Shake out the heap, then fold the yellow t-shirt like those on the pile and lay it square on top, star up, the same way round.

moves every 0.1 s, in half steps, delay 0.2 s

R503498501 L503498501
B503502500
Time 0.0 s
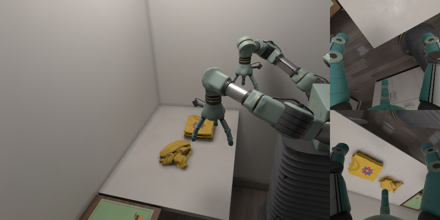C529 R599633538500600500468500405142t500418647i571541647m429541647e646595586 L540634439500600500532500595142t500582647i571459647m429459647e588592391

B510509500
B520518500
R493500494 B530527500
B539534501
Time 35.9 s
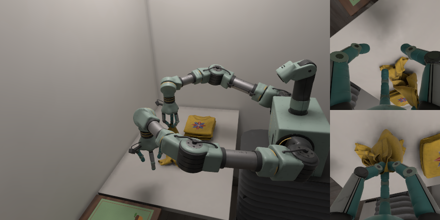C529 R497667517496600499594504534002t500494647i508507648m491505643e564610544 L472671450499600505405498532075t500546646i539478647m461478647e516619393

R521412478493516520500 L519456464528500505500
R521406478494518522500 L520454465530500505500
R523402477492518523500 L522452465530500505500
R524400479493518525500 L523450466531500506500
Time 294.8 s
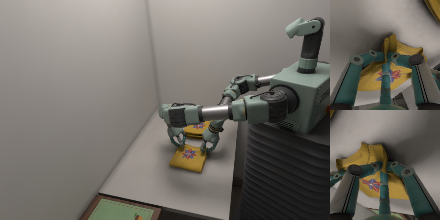C529 R541705503471595511517516403004t500488646i505503647m489505645e600631550 L509705518529595491573484567004t500511643i508495643m491497643e509621460

R503468501504500498500 L502466499507500501500
R504468498504500498500 L503468501506500500500
R504470500504500498500 L503468501504500500500i488507493
R503470501504502498500 L503470501504498500500
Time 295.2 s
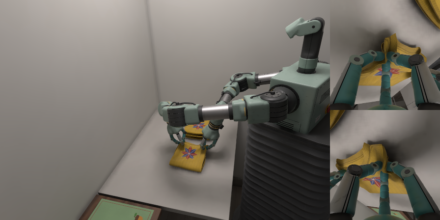C529 R541700504472595512517518403004t500488646i505503647m489505645e599627550 L509700518530595494572482567005t500511644i509495643m491497643e508618457

R503472501504502498500 L503470501504498500500
R503474501504502498500 L502472499504498500500t500491496m513505493
R505476502504500498500 L504476498504500500500
L504482498
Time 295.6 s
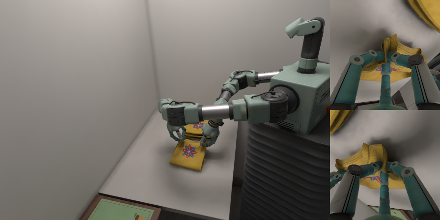C529 R541695504473595514517519403004t500488646i505503647m489505645e598623550 L509695518529596497572480567005t500511644i509495644m490497643e508616455

R503490501 Li487507493
Lt500491495
Li487507492
Lt500490495m514505492
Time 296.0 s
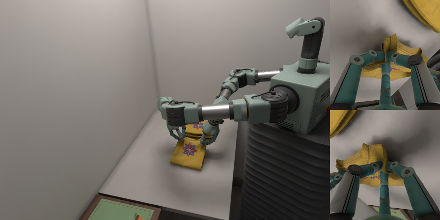C529 R541693504474595516517521404004t500488646i505503647m489505645e598621550 L509692518529596499572479566005t500511644i509495644m491497644e507615453

hold
hold
hold
hold
hold
hold
Li487508492
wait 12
R504484500502500499500 L502484499503500501500
R503470501 L502470499507498501500
R503458503504498498500 L503458501510498502500
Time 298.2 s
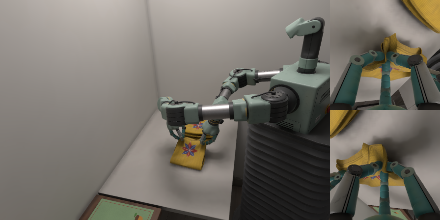C529 R541693504474595516517521404004t500488646i505503647m489505645e598621550 L509692518529596499572479566005t500511645i508495644m491497644e507615453

R503456503503498497500 L503456501
R504454505505498496500 L503456503507500501500
R506456508505498496500 L504456505507500501500
R505454511506498498500 L504456505510498502500
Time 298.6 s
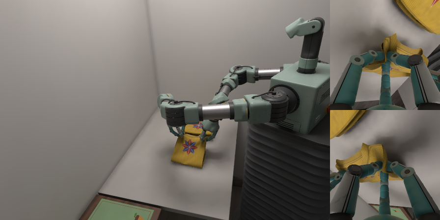C529 R541687505475595517518522404004t500488646i505503647m489505645e597616550 L509687518528596503571477566005t500511645i508495644m491497644e507612450

R505456513505498496500 L503454507510498502500
R505456513505498496500 L504454509512498502500
R507456517507498495500 L507454510512498502500
R509454520507498495500 L508456514512498502500
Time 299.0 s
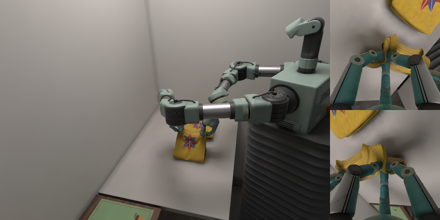C529 R542679507477595520520525405004t500488646i505503647m489505645e597610550 L509679520527596509571474565005t500511645i509495644m491497644e506609447

R511452526507498495500 L509452522512498503500
R513454531507498495500 L512454528513498505500
R514458538508498494500 L514456533513498505500
R515464541508498492500 L515464535513498505500
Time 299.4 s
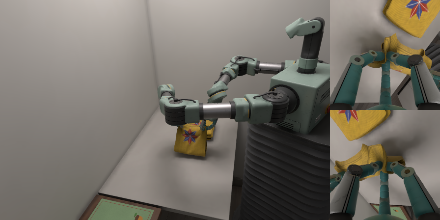C529 R542673510479595523522527406004t500488646i505503647m489505645e597603551 L510673522526595515571470564005t500511645i509495644m491497644e506607444

R516472543508500492500 L516472539513498505500
R517482545508500492500 L517482541511498506500
R518488547508498492500 L519488544511498506500
R519492551509496492500 L519492546511498506500
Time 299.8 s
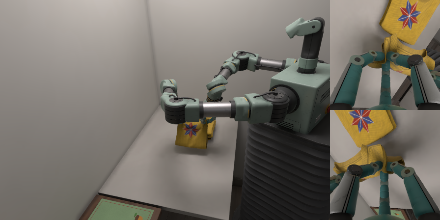C529 R545666518483595527524531408004t500488646i505503647m489504645e599597554 L512666529522595524571468562005t500511645i509495644m491497644e506605445

R521494554509496492500 L520494548511498506500
R520498552508498494500 L520498548509498507500
R520502552507500495500 L519502546507498506500
R520510548503500497500 L519510544504498505500
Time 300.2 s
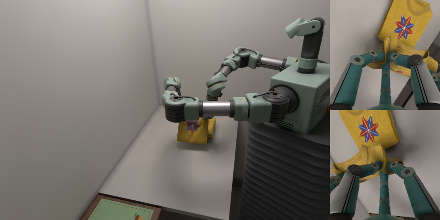C529 R547665527487594532527534410004t500488646i505503647m489504645e602594557 L514665538519594530572466561005t500511645i509495644m491497644e507606449

R519518546 L519518544504500505500
R519526544501500497500 L518526542
R519530544 L518530542502500504500
R518532542 L517532541
